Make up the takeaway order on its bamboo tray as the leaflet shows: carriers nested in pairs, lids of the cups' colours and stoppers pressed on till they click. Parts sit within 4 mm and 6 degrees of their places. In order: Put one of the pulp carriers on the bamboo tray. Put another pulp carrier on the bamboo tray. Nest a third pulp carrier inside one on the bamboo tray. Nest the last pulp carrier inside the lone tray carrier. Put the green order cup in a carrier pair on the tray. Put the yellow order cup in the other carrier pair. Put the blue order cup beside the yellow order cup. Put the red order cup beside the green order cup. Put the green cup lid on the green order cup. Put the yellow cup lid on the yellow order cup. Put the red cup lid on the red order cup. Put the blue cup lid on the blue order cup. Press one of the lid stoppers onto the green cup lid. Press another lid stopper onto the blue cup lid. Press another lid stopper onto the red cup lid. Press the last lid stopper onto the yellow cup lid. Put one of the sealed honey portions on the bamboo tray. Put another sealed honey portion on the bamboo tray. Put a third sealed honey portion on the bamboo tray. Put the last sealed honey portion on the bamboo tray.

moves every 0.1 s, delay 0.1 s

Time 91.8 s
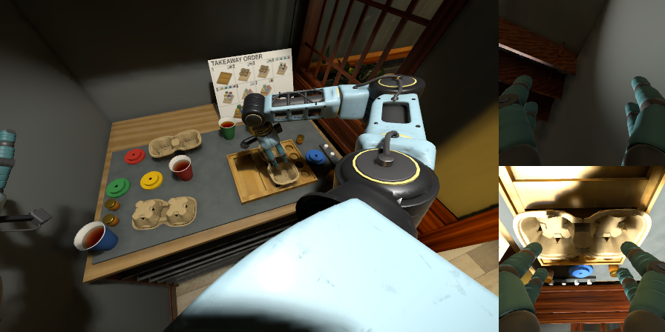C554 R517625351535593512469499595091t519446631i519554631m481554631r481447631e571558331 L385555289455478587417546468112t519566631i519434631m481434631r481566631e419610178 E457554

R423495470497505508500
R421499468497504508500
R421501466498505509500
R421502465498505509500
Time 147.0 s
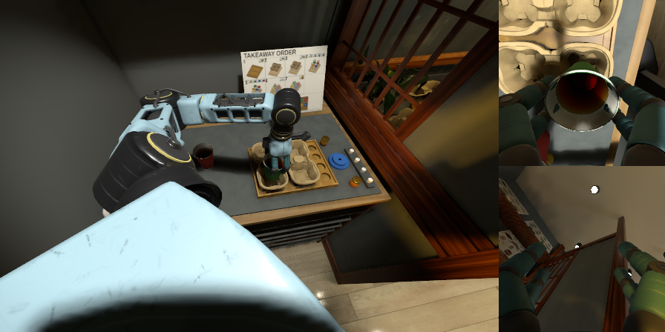C555 R596517233486406532563467429085t518450631i519550631m481550631r481450631e546617200 L520624333500600500518500402057t519537631i519463631m481463631r481537631e444574336 E551555

L499526498
L500517498
L500511499
hold
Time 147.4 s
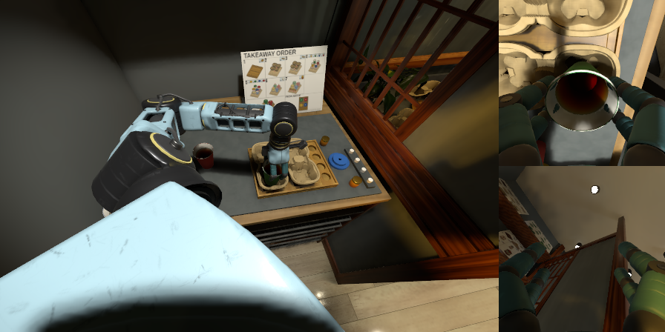C555 R596517233486406532563467429085t518450631i519550631m481550631r481450631e546617200 L520631332500600500518500402057t519537631i519463631m481463631r481537631e444576335 E551555

L499502499t500493499i500513498m500512498r500487498
Lt500498500i500504500m500504500r500496500
Lt500501500i500499500m500499500r500501500
Lt500503500i500497500m500497500r500503500
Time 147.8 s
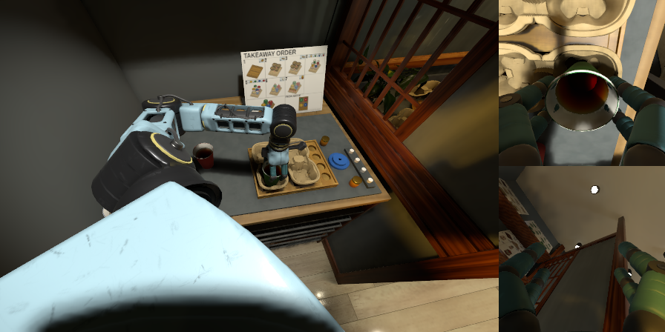C555 R596517233486406532563467429085t518450631i519550631m481550631r481450631e546617200 L520632333500600500518500402060t519538631i519462631m481462631r481538631e443576335 E551555

Lt500505500i500495500m500495500r500505500
Lt500514500i500486500m500486500r500514500
Lm500488500
Lt500508500i500491500m500492500r500509500
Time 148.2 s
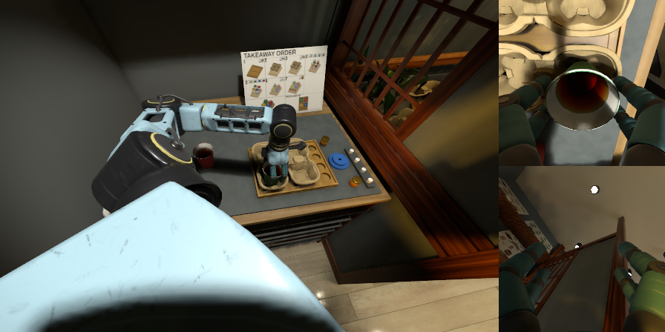C555 R596517233486406532563467429085t518450631i519550631m481550631r481450631e546617200 L520632333500600500518500402076t519547631i519454631m481454631r481546631e443576335 E551555

Li500497500r500503500
hold
hold
Lt500499500
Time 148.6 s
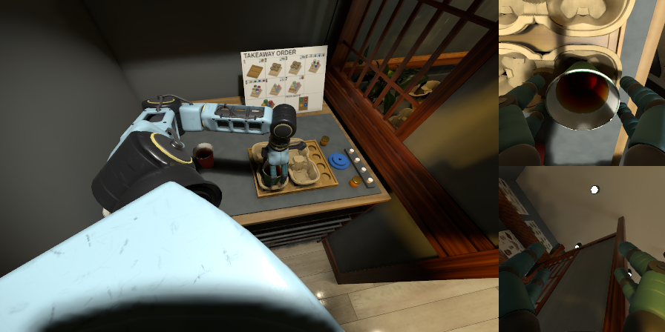C555 R596517233486406532563467429085t518450631i519550631m481550631r481450631e546617200 L520632333500600500518500402087t519552631i519449631m481449631r481552631e443576335 E551555

hold
hold
L500491499
L500481499
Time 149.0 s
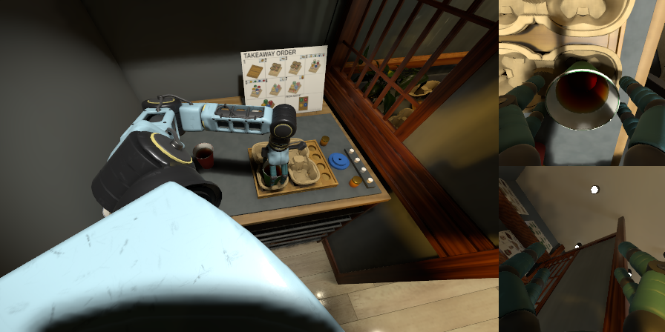C555 R596517233486406532563467429085t518450631i519550631m481550631r481450631e546617200 L520631333500600500518500402086t519551631i519449631m481449631r481552631e443576335 E551555

L499471504
L497466511
L494471529
L491480544
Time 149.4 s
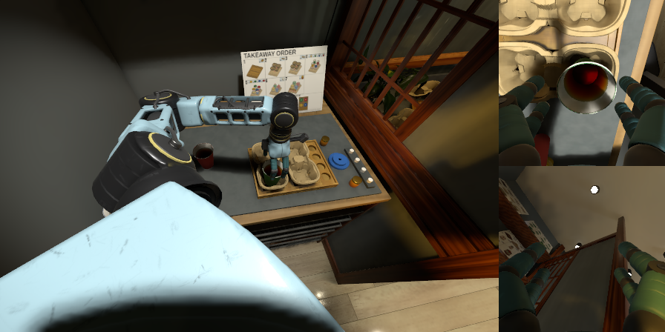C555 R596518233486406531563467429085t518450631i519550631m481550631r481450631e546617200 L519622336500600500518500402086t519551631i519449631m481449631r481552631e443573336 E551555

L490489547
L491494539
L494497524
hold
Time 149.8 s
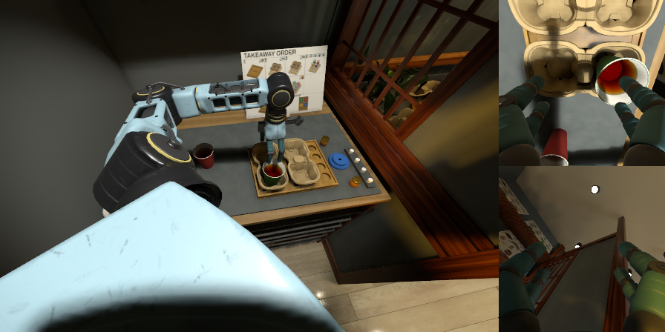C555 R596517233486406532563467429085t518450631i519550631m481550631r481450631e547617200 L517620348500600499518499402086t519551631i519449631m481449631r481552631e441570337 E551555

hold
hold
hold
hold
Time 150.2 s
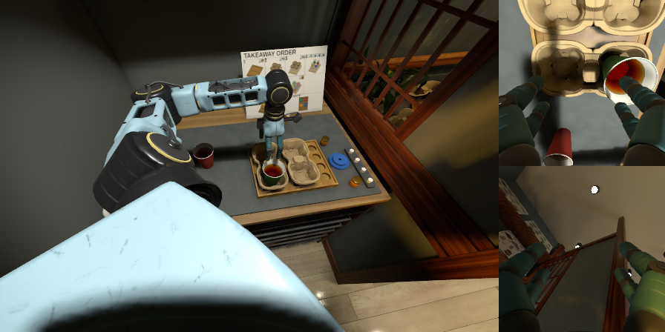C555 R596517233486406532563467429085t518450631i519550631m481550631r481450631e546617200 L516619351500600500518500402086t519551631i519449631m481449631r481552631e441570337 E551555

B504498500
B514492500
B527484499
B538478499
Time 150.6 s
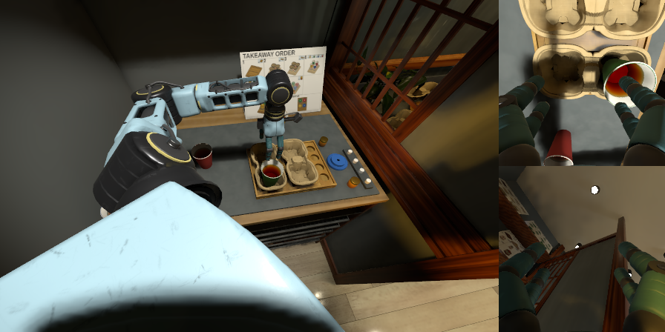C555 R597517233486406531563467429085t518450631i519550631m481550631r481450631e550617201 L518619351501600500518500402086t519551631i519449631m481449631r481552631e445570337 E551555

B543475499
B541476499
L498499500 B533480499
R491497497500500499500 B521488499
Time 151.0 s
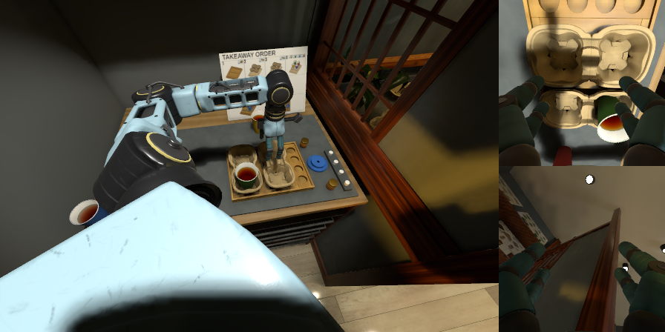C555 R596518233487406532563468430085t518450631i519550631m481550631r481450631e544617200 L515620350499600500518500402086t519551631i519449631m481449631r481552631e438570336 E551555

hold
hold
hold
hold
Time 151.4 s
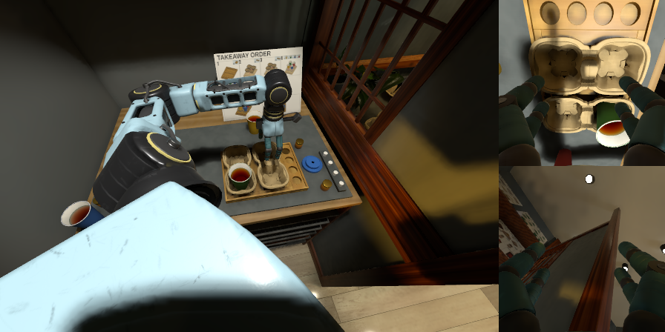C555 R596517233486406532563467429085t518450631i519550631m481550631r481450631e547617200 L516619350500600500518500402086t519551631i519449631m481449631r481552631e442569337 E551555

hold
hold
hold
hold
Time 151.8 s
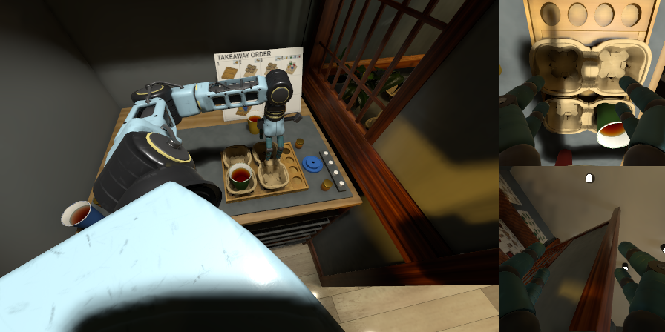C555 R596518233486406532563467430085t518450631i519550631m481550631r481450631e546617200 L516619351500600500518500402086t519551631i519449631m481449631r481552631e441570337 E551555

hold
hold
hold
hold
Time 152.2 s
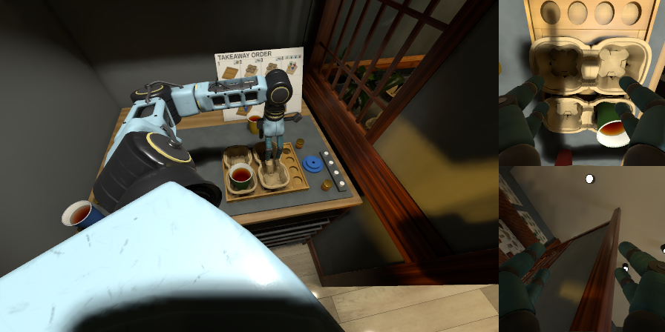C555 R596517233486406532563467430085t518450631i519550631m481550631r481450631e547617200 L516619351500600500518500402086t519551631i519449631m481449631r481552631e441570337 E551555

hold
L498499505
L496499515t500501500i500499500m500499500
L493498533
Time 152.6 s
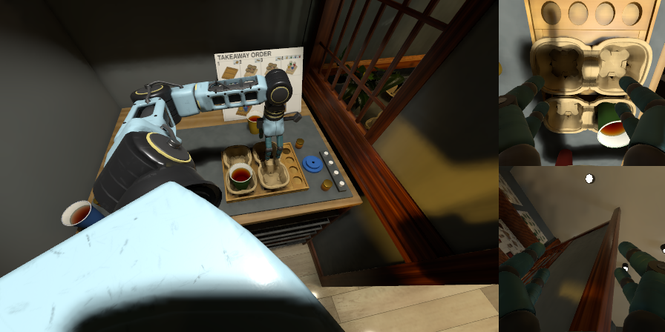C555 R596517233486406532563467430085t518450631i519550631m481550631r481450631e547617200 L516619352500600500518500402086t519551631i519448631m481449631r481552631e441570337 E551555

L490497549
L487497563
L484497572501501500500
L483496577
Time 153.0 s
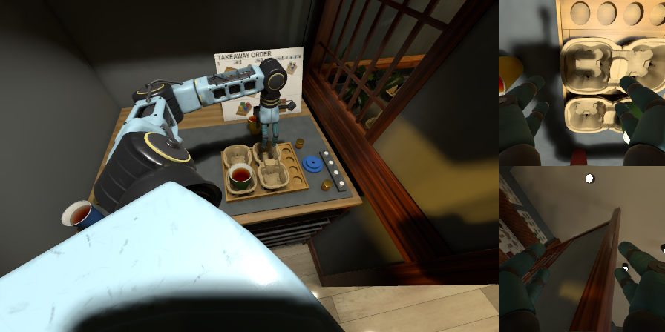C555 R596517233486406532563467430085t518450631i519550631m481550631r481450631e547617200 L512619370500600499518499402087t519552631i519448631m481449631r481552631e443570338 E551555

L482496578501501500500
L483496575r500501500
L484497569
L488497553
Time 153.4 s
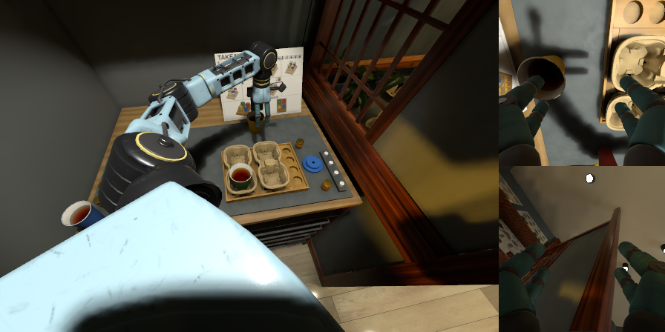C555 R596517233486406532563467430085t518450631i519550631m481550631r481450631e547617200 L507618395501600498517498402088t519552631i519448631m481449631r481552631e454570340 E551555

L491498537
L494498520
hold
hold
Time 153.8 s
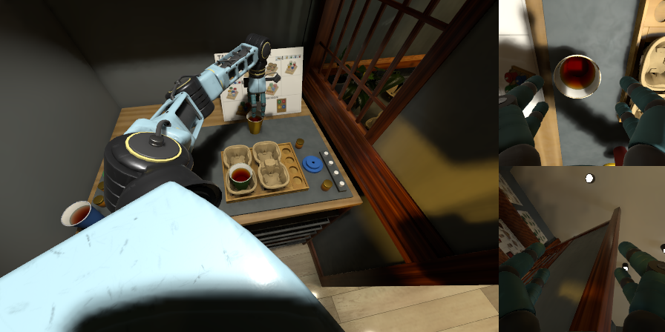C555 R596517233486406532563467430085t518450631i519550631m481550631r481450631e546617200 L504618404500600499517499401088t519552631i519448631m481449631r481552631e461568341 E551555

L499499500
hold
hold
L501505500
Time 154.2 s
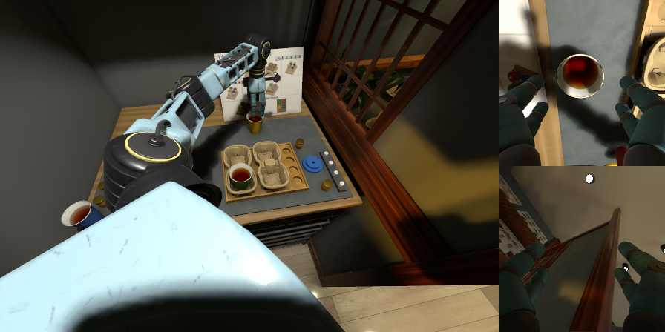C555 R596517233486406532563467430085t518450631i519550631m481550631r481450631e547617200 L504618405500600500517500401088t519552631i519448631m481449631r481552631e462568341 E551555

L501513501501501500500
L501526501
L500537500
L500539499
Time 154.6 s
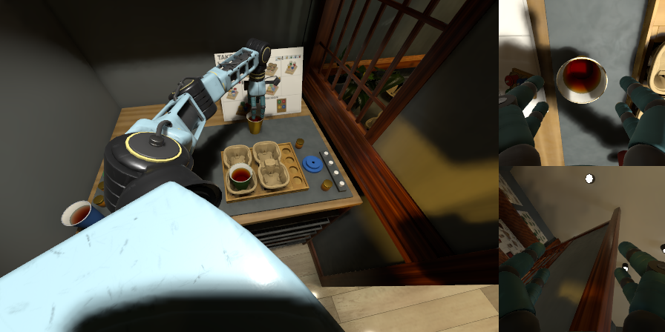C555 R596517233486406532563467430085t518450631i519550631m481550631r481450631e547617200 L505625406500600500516500401088t519552631i519448631m481449631r481552631e463570341 E551555

L499534499
L499524499
L500515498
L500508498
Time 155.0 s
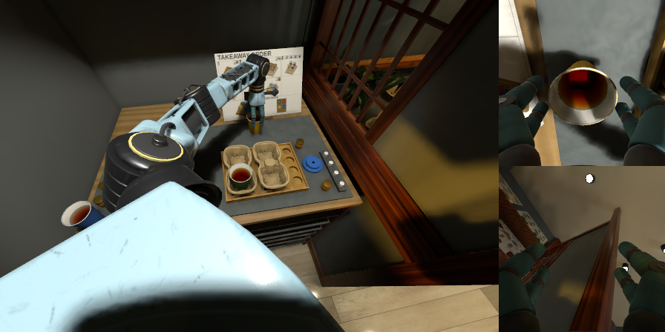C555 R596517233486406532563467430085t518450631i519550631m481550631r481450631e547617200 L505634406500600500516500401088t519552631i519448631m481449631r481552631e465573340 E551555

hold
hold
Lt500493500i500505500m500505500r500494500
Lt500487500i500511500m500511500r500488500
